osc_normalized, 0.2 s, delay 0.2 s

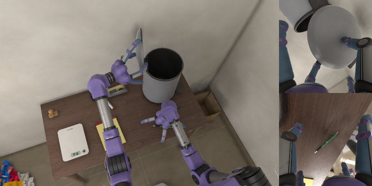R 527 -225 51, 0 0 -100, -83 56 0, 195, tips 0 -108 180, 138 0 165, 0 109 179, -144 0 159. L 772 -179 496, 9 -99 -8, 96 11 -26, 87, tips 0 82 179, 140 0 161, 0 -25 181, -140 0 161. Camera 197 173 1434, 40 -24 -89, -48 -88 2

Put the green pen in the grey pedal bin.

[0.000, 0.000, 0.000, 0.000, 0.000, 0.000, -0.85, 0.000, 0.082, -0.006, -0.013, 0.000, 0.013, 0.000, -0.084, 0.001, 0.000, 0.000, 0.000, 0.000, 0.000, 0.000, 0.000, 0.000, 0.000, 0.11, 0.000, 0.008, 0.001, 0.000, 0.000, 0.000, 0.000, 0.000, 0.000, 0.000, 0.000, 0.000]
